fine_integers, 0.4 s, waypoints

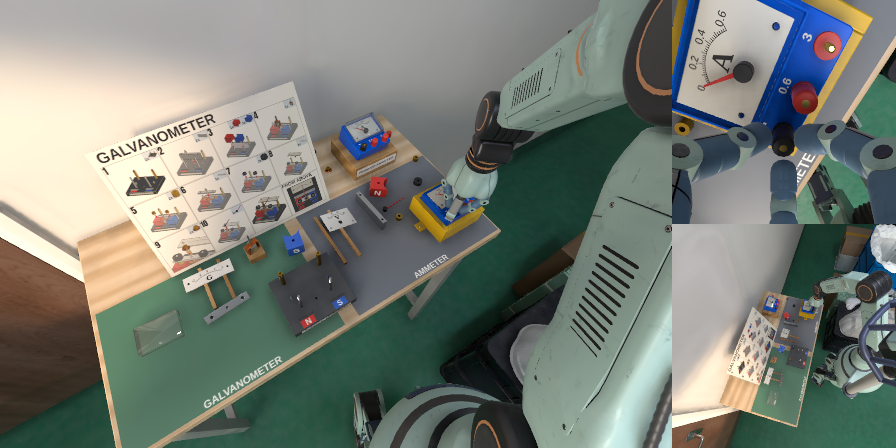R 424 -88 97, 0 0 -100, -93 -37 0, 19, tips 0 -18 146, 14 8 145, -15 9 146. Base. Camera 40 205 677, 53 -3 -85, -7 -100 0
42443,-8845,9667,25960,-17654,-33,1862,0,-1804,14628,1422,815,14539,-1528,853,14572,0,0,0

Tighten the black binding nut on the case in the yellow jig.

42475,-8796,9990,31224,-3472,-95,2126,0,-1867,14629,1651,933,14661,-1632,933,14672,-58,-2,0
